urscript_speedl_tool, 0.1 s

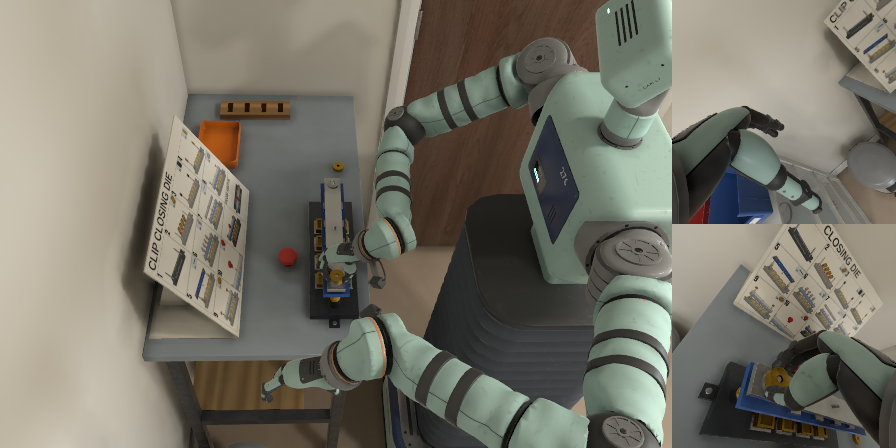R 57 1059 687, 0 100 0, -94 0 34, 20, tips 12 23 104, 21 55 105, 5 57 105. L -6 873 357, 0 100 0, 100 0 3, 81, tips 13 10 103, 18 -89 104, 3 -90 105. Base. Camera 1195, 4 79 61, 100 -5 0

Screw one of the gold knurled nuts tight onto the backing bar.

speedl(in_tool([0.000, 0.000, 0.000, 0.00, 0.00, 0.00]), a=5) # right
rq_move(239) # right
set_thumb([0.000, 0.000, 0.000]) # right
set_index([0.000, 0.000, 0.000]) # right
set_middle([0.000, 0.000, 0.000]) # right
speedl(in_tool([0.006, 0.000, -0.002, 0.00, 0.00, 0.00]), a=5) # left
rq_move(0) # left
set_thumb([0.000, 0.000, 0.000]) # left
set_index([0.000, 0.000, 0.000]) # left
set_middle([0.000, 0.000, 0.000]) # left
set_base([0.000, 0.000, 0.00])
